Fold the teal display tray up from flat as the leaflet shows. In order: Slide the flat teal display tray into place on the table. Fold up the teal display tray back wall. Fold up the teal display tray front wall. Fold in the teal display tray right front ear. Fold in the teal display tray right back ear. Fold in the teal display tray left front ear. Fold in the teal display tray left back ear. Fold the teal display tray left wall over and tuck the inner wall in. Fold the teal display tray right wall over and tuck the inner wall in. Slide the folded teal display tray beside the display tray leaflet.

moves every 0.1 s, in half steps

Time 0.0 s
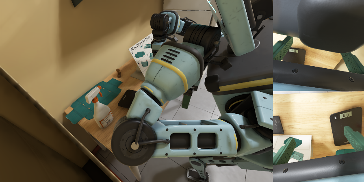C544 R523600411499600500458500409110e570573466 L539592332500600500458500409110e490569282

hold
E500495
E500482
E500462
E500439
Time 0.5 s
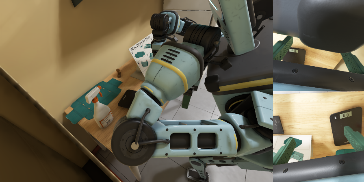C544 R523600411499600500458500409110e570573466 L539592332500600500458500409110e490569282

E500415
E500393
E500373
E500356
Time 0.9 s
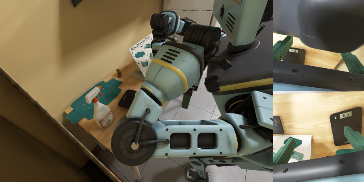C544 R523600411499600500458500409110e570573466 L539592332500600500458500409110e490569282

E483359
E426404
E372451
E335483
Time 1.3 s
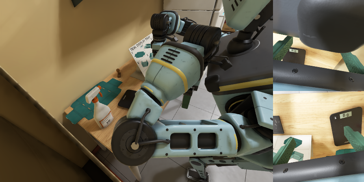C544 R523600411499600500458500409110e570573466 L539592332500600500458500409110e490569282

E344517
E397575
E449623
E483646
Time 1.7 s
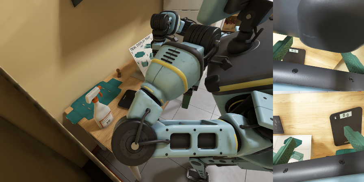C544 R523600411499600500458500409110e570573466 L539592332500600500458500409110e490569282

E495645
E499632
E500614
E500593
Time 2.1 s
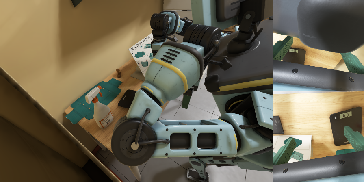C544 R523600411499600500458500409110e570573466 L539592332500600500458500409110e490569282

E500569
E500544
hold
hold
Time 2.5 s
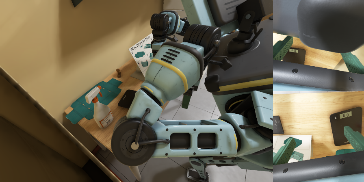C544 R523600411499600500458500409110e570573466 L539592332500600500458500409110e490569282

hold
hold
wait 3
E500497
E500485
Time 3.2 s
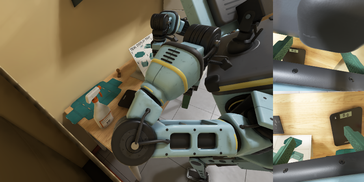C544 R523600411499600500458500409110e570573466 L539592332500600500458500409110e490569282

E500467
E500445
E500423
E500402
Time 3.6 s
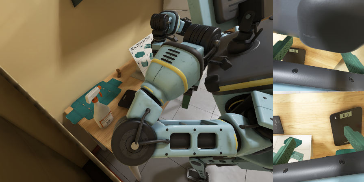C544 R523600411499600500458500409110e570573466 L539592332500600500458500409110e490569282

E500383
E500365
E500350
E517354
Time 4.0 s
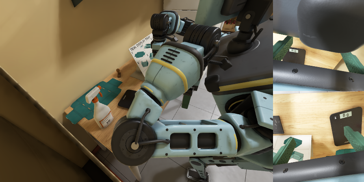C544 R523600411499600500458500409110e570573466 L539592332500600500458500409110e490569282

E575402
E630450
E668483
E681495
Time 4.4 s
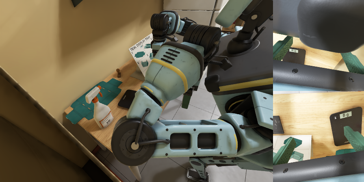C544 R523600411499600500458500409110e570573466 L539592332500600500458500409110e490569282

E635546
E577600
E530640
E510650
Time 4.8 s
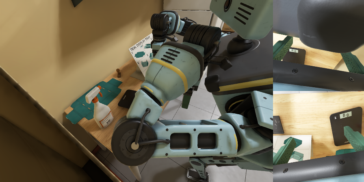C544 R523600411499600500458500409110e570573466 L539592332500600500458500409110e490569282

E503643
E501628
E500611
E500591
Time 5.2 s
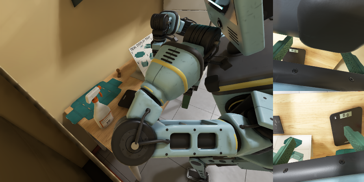C544 R523600411499600500458500409110e570573466 L539592332500600500458500409110e490569282

E500569
E500546
hold
hold
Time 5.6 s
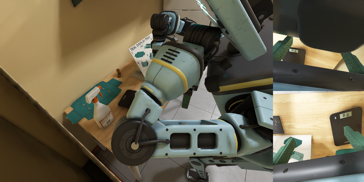C544 R523600411499600500458500409110e570573466 L539592332500600500458500409110e490569282

hold
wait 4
B500499500
B501495500
B501489500
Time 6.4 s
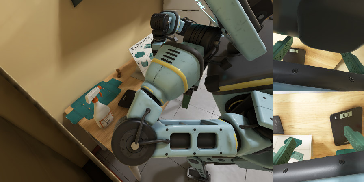C544 R523600411499600500458500409110e570573467 L539592332500600500458500409110e490569283

B502483500
B502477501
B503473501
B503469501
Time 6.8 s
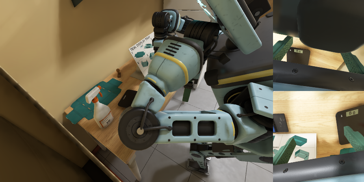C544 R526600420499600500458500409110e573573476 L542592341500600500459500409110e493569292

B504467500
B504465500
B504465501
B504467501
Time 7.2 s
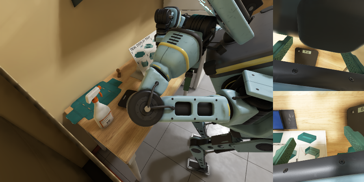C544 R530600435499600500458500409110e577573490 L547592356500600500459500409110e498569306

B503469501
B503473500
B503477500
B502483500
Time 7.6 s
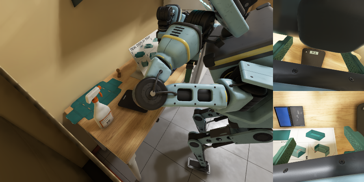C544 R534600446499600500458500409110e581573502 L551592367500600500459500409110e502569317

B501489501
B500495501
hold
hold
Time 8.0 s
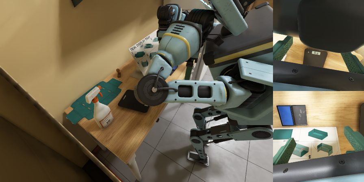C544 R535600449499600500458500409110e582573505 L552592370500600500459500409110e503569320

hold
hold
R510510503500516500500e513490508 L478522519500484500500e502500482
R519518506500530500500e524482517 L456542536500468500500e504496465
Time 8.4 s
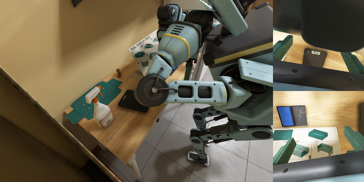C544 R536601449499600500454500411110e583572505 L550594371500600500463500407110e503569318

R521522507500536500500e530478518 L449550541500462500500e507490471
R521522507500536500500e528478517 L447548543502462500500e505492475
R523522507500536500500e524490515 L447550541502462500500e501506492
R523520507500536500500e520500516 L447548541502460502500e496518502
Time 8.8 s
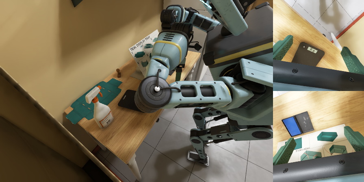C544 R540605450499600501432500427110e589569509 L539605380501600500491500400110e504568314

R521522507500536500500e518506514 L447550543500460502500e491526511
R521524508500536500500e518508514 L447550543500462500500e492528517
R521522506500536498500e518506514 L447550543502462500500e492524517
R523522507500536498500 L447550543502462500500
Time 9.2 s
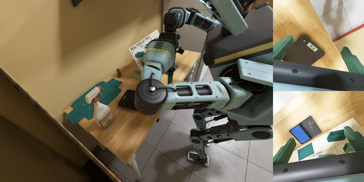C544 R545610452500600501414500448110e592570512 L527616389501600500520500402110e502574317

R523522507500534500500 L447550543500462502500
R521522507500534500500 L447550543500462502500
R521522508500536500500 L447548543502462502500
R521522506500536500500 L447550543502460500500
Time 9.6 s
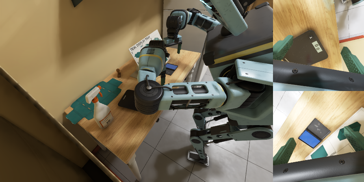C544 R550615454500600501404500473110e597572515 L516627398500600500547500412110e501579323

R521522506500536500500 L447550543502460500500
R521522507500536500500 L447550541500462500500
R523522507500536500500 L449550543500462500500
R523522507500534500500e522504511 L449550543502462502500
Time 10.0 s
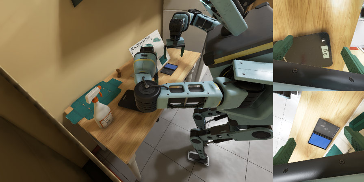C544 R555620455500600500400500500110e600574517 L504638406501600499570499429110e501585330

R521522508500534500500e522504511 L447550543502462502500
R521522508500536500500e522506511 L447548543500462500500
R521524507500536500500e519508510 L447550543500462500500
R521522508500536500500e519508510 L451546540502464502500
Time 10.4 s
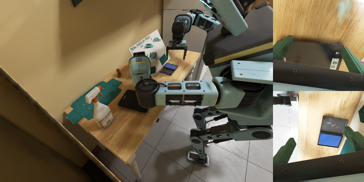C544 R559625457500600500404500527110e605575519 L493649415501600499588499452110e502590340

R523522505500536500500e519508510 L471528524502478502500
R521520506500534500500 L491508509
R512512503500520500500 L498500502
R504504501
